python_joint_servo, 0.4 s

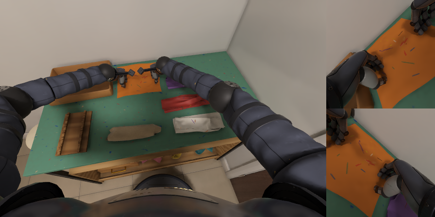R joints 64 -4 -81 36 46 -40 35, 703 49 796, 2 4 -100, 95 30 3, 27, tips 15 26 124, 21 69 125, 4 69 125, -13 69 122, -27 71 109. L joints 66 37 -92 72 41 -42 61, 671 223 795, 3 -3 -100, -100 -3 -3, 25, tips 15 -28 124, 21 -68 126, 4 -68 125, -12 -69 122, -28 -71 109. Torso joints 713. Base. Head 0 58. Camera 118 0 1410, 53 0 -85, 0 -100 0
right.servo_j([1.122, -0.069, -1.414, 0.620, 0.804, -0.706, 0.612])
right.gripper.move(0.027)
right.move_thumb(0.015, 0.026, 0.124)
right.move_index(0.021, 0.069, 0.125)
right.move_middle(0.004, 0.069, 0.125)
right.move_ring(-0.013, 0.069, 0.122)
right.move_little(-0.027, 0.071, 0.109)
left.servo_j([1.156, 0.637, -1.604, 1.262, 0.719, -0.740, 1.069])
left.gripper.move(0.025)
left.move_thumb(0.015, -0.028, 0.124)
left.move_index(0.021, -0.068, 0.126)
left.move_middle(0.004, -0.068, 0.125)
left.move_ring(-0.012, -0.069, 0.122)
left.move_little(-0.028, -0.071, 0.109)
torso.move(0.713)
base.move(0.000, 0.000, 0.000)
head.move(0.002, 1.014)

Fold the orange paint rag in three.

right.servo_j([1.124, -0.078, -1.412, 0.601, 0.810, -0.701, 0.601])
right.gripper.move(0.053)
right.move_thumb(0.015, 0.009, 0.123)
right.move_index(0.021, 0.080, 0.125)
right.move_middle(0.004, 0.080, 0.125)
right.move_ring(-0.013, 0.080, 0.122)
right.move_little(-0.027, 0.080, 0.109)
left.servo_j([1.159, 0.635, -1.604, 1.257, 0.725, -0.741, 1.063])
left.gripper.move(0.057)
left.move_thumb(0.014, -0.004, 0.124)
left.move_index(0.021, -0.080, 0.126)
left.move_middle(0.004, -0.080, 0.125)
left.move_ring(-0.012, -0.080, 0.122)
left.move_little(-0.027, -0.080, 0.109)
head.move(0.003, 1.013)
